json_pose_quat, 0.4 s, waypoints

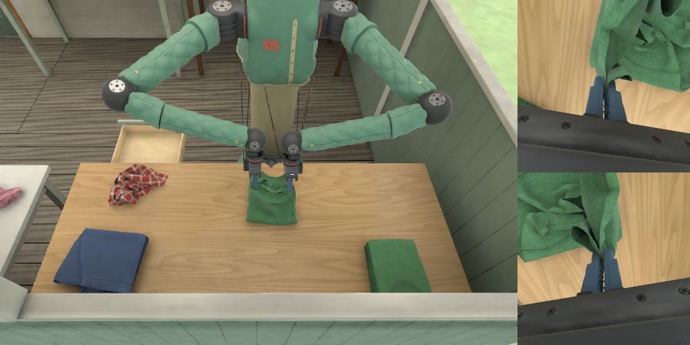R 655 -118 994, 31 0 -95, 95 -1 31, 4. L 672 20 995, 31 0 -95, -95 0 -31, 4. Base. Camera 1387 -121 2116, -57 1 -82, 2 100 1
{"right": {"position": [0.655, -0.118, 0.994], "rotation": [0.108, 0.702, 0.695, 0.111], "gripper": 0.004}, "left": {"position": [0.672, 0.020, 0.995], "rotation": [0.110, -0.697, 0.700, -0.112], "gripper": 0.004}, "base": [0.000, 0.000, 0.000]}

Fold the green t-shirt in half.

{"right": {"position": [0.592, -0.115, 0.977], "rotation": [0.150, 0.694, 0.689, 0.148], "gripper": 0.001}, "left": {"position": [0.611, 0.022, 0.979], "rotation": [0.149, -0.689, 0.693, -0.151], "gripper": 0.001}, "base": [0.000, 0.000, -0.001]}
